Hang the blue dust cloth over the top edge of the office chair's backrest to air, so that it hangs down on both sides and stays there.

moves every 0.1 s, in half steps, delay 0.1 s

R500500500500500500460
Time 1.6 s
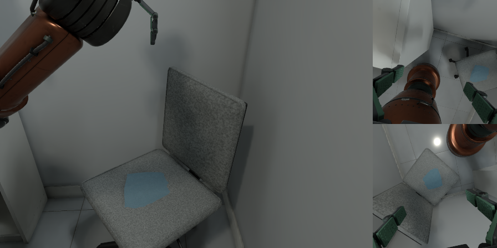C533 R461559439500600500401500489138e466518354 L333561460500600500599500511138e251510426

R501512498500498500460
R501534498500494500460
R502568499500488500460
R505598497500482500460
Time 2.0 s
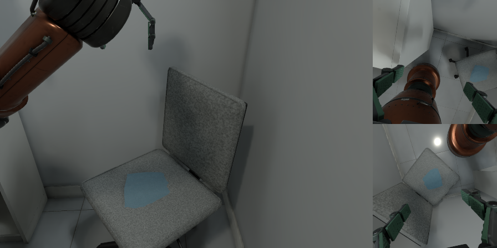C533 R461562439500600500401500487118e466518353 L333561460500600500599500511138e252510426

R507620496500478500460e516528480
R507630496500476500460e519534483
R505636497500474500460e518530488
R505638497500474500460e510518493
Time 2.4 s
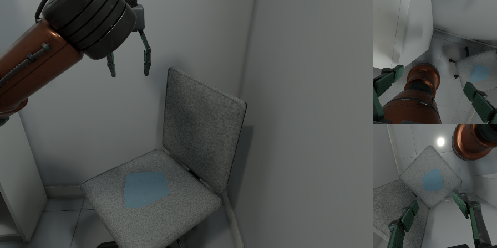C533 R462581439500600500403500475081e468522350 L333561460500600500599500511138e251510427

R505638497500474500460e507510498
R505636495502474499462e507506504 L499498498
R505636495502474499500
R504636493502474499500
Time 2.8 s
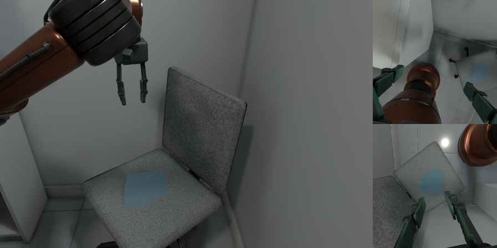C533 R463604439500600499408500461045e470524351 L333561460500600500599500511138e251510426

R502638492500474500500
R499638489500474500500
R497638487500474500500
R492636483502476499500
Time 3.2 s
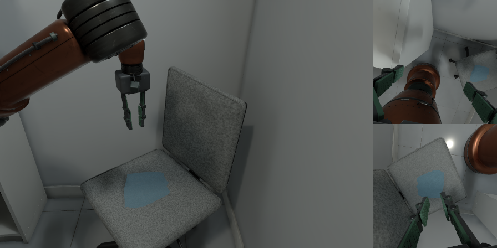C533 R463628437500600499415499448030e472525355 L333561460500600500599500511138e251510426

R489634480502476499500
R486634477502476499500
R482634474502476501500
R479632471502476501500
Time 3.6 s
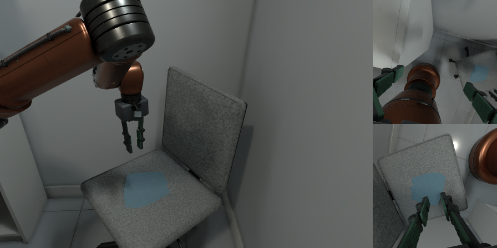C533 R462650434500600500423500436030e475528364 L333561460500600500599500511138e251510426

R476632468500476500500
R474630466500476500500
R474630466500476500500
R474626466502478501500
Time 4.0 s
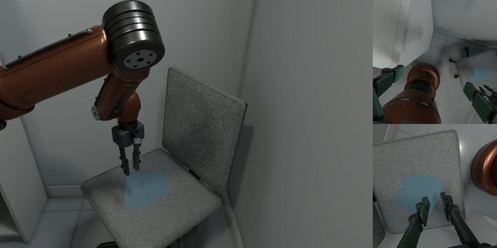C533 R458672429500600499432499426030e479536374 L333561460500600500599500511138e251510426

R477610471502480499500
R480588476502484499500
R486556484502488501500
R494530492
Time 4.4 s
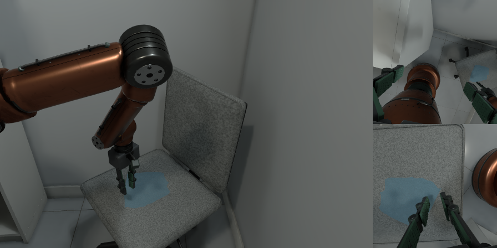C533 R454690425500600500441500419030e482549383 L333561460500600500599500511138e251510426

R497510497500498500500
hold
hold
hold
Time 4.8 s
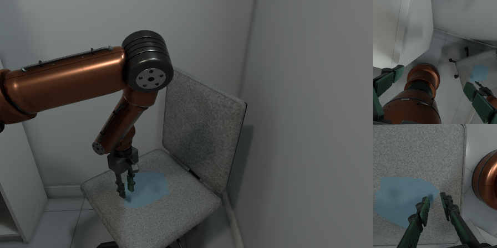C533 R454693424500600500442500418030e483552385 L333561460500600500599500511138e251510426

R504522499
R508546500
R511568499
R511570499
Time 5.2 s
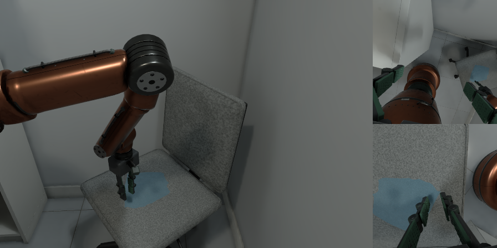C533 R455697424500600500442500418030e483554386 L333561460500600500599500511138e251510426

R506560500
R504550499
R502542501
R500536500
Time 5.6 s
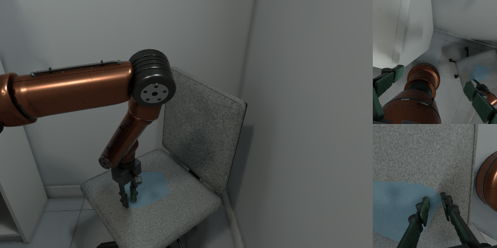C533 R456707424500600500442500418030e484563389 L333561460500600500599500511138e251510426

R501524498
hold
hold
hold
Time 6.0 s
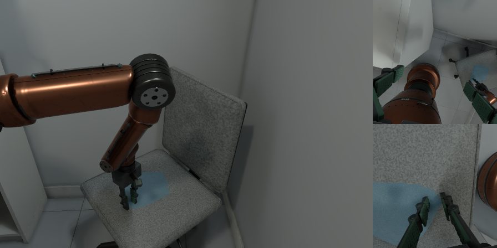C533 R456709424500600500442500418030e485566390 L333561460500600500599500511138e251510426

R501514498500500500490
R501514498500500500490
R501514498500500500490
R500514500500500500490
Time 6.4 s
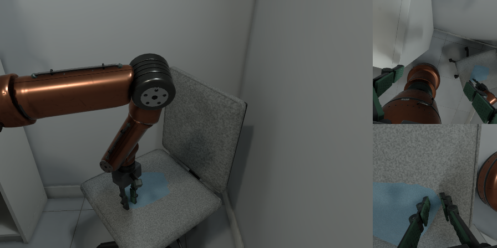C533 R456709424500600500442500418024e485566390 L333561460500600500599500511138e251510426

R502514501500500500490
R502512501500500500491
R502512501501500498493
hold
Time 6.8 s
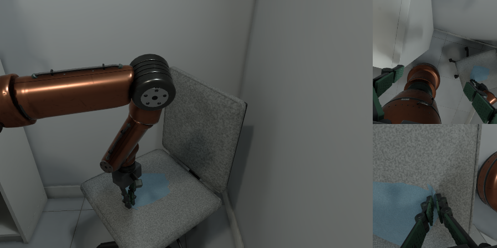C533 R456710424499600500442499418008e485566390 L333561460500600500599500511138e251510426

R500510500501500498495
hold
hold
hold
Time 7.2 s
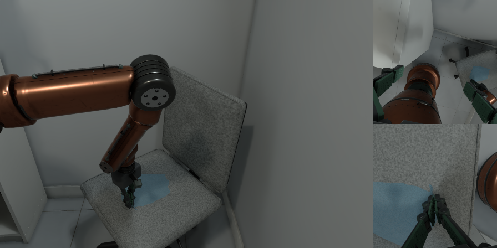C533 R455710424500600500442500418002e485567390 L333561460500600500599500511138e251510426

hold
hold
R505496504
R509472507
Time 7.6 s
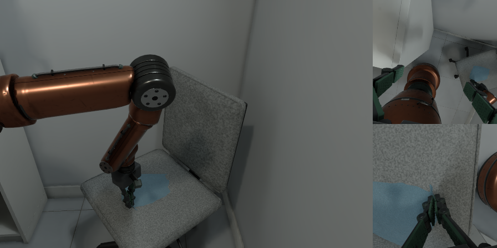C533 R455710424500600500443500418002e485567390 L333561460500600500599500511138e251510426

R513446512
R515422515
R518412518
R521408521500502500500
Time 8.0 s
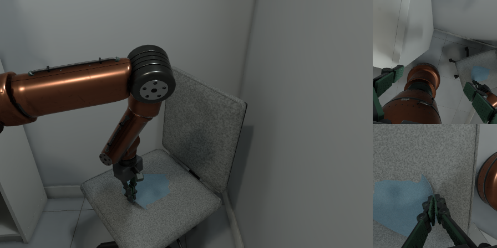C533 R458702426501600500442501418002e484560388 L333561460500600500599500511138e252510426

R528400527500504500500
R532390534502506499500
R539382540503506497500 L498500499
R543378546504508495500e480432446
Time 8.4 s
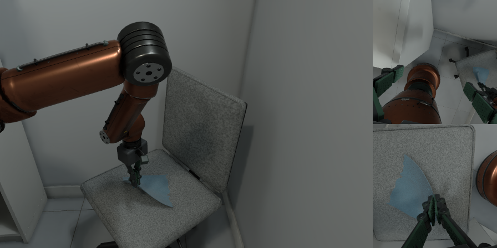C533 R462685430501600501441502420002e482547383 L333561460500600500599500511138e252510426

R544378550504508495500
R544378550503508497500
R547378549503508497500
R547376549505508497500
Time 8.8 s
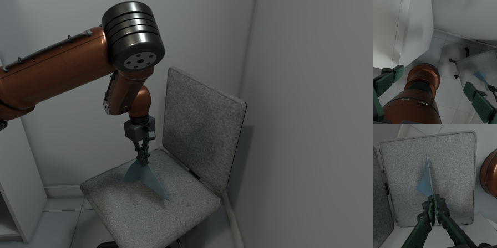C533 R470665438504600503437505422002e479536374 L333561460500600500599500511138e251510426

R547376549505508495500
R546376550505508495500
R546378550504508495500
R548378549503508497500e499496481
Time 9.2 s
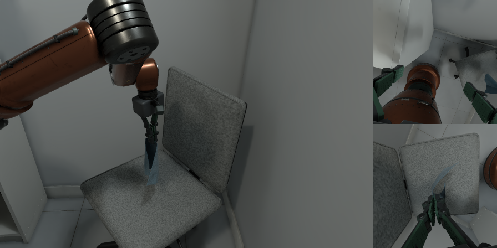C533 R478644447506600506434509425002e476531367 L333561460500600500599500511138e251510426

R547378549503508497500e501502488
R548376551505508497500e504506493
R547378549504508495500
R546378550504508495500
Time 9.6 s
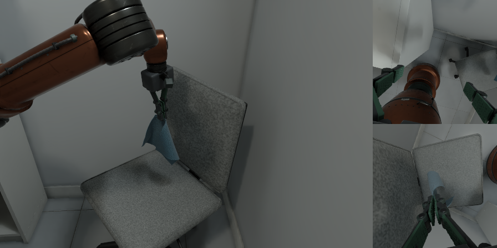C533 R486624455508599508431511429002e476530364 L333561460500600500599500511138e251510426

R546378550504508495500
R546378550505508495500
R545382548505508495500
R542392543505508495500
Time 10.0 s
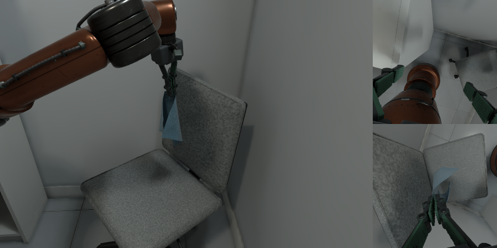C533 R493604463511599510428514432002e477532367 L333561460500600500599500511138e251510426

R534412535
R524436525501504496500
R515460515
R506480508501502498500
